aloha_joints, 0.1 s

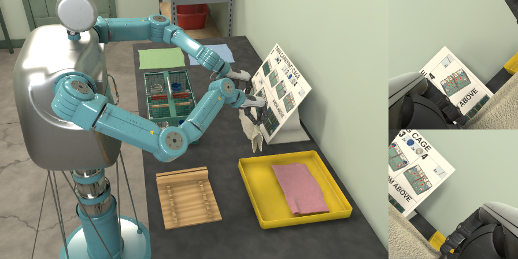R joints 62 15 -53 79 16 -69 46, 655 -86 1013, 24 1 -97, 97 6 24, 0, tips 16 37 124, 22 51 126, 4 46 124. L joints 87 23 -94 80 35 -58 73, 654 92 1012, 24 -1 -97, -97 5 -24, 0, tips 16 -35 125, 22 -51 126, 3 -49 126. Torso joints 365. Base. Camera 242 -1204 1855, 12 79 -60, 99 -16 -1
[1.512, 0.403, -1.642, 1.401, 0.612, -1.013, 1.279, 0.00, 0.016, -0.035, 0.125, 0.022, -0.051, 0.126, 0.003, -0.049, 0.126, 1.076, 0.264, -0.932, 1.387, 0.285, -1.212, 0.807, 0.00, 0.016, 0.037, 0.124, 0.022, 0.051, 0.126, 0.004, 0.046, 0.124, 0.365, 0.000, 0.000, 0.000]

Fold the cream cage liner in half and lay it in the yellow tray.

[1.511, 0.404, -1.642, 1.400, 0.611, -1.010, 1.279, 0.00, 0.020, -0.072, 0.107, 0.018, -0.025, 0.112, 0.006, -0.036, 0.118, 1.077, 0.262, -0.933, 1.384, 0.284, -1.210, 0.807, 0.00, 0.020, 0.072, 0.106, 0.018, 0.027, 0.113, 0.005, 0.036, 0.118, 0.365, 0.004, -0.057, 0.000]
